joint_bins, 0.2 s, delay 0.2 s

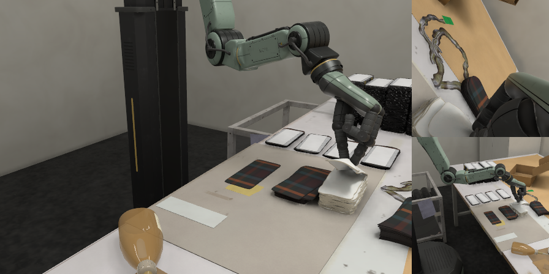R joints 26 17 87 3 -62 -38, 656 -282 92, 4 -38 -92, 100 7 2, 0, tips 19 47 149, 22 67 151, 8 53 81, -14 50 71. Torso joints 683. Camera 825 -1025 380, -54 77 -33, 82 58 0

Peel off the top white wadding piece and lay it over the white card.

128 128 130 124 127 134 0 128 128 128 128 128 128 128 128 128 128 128 128 128
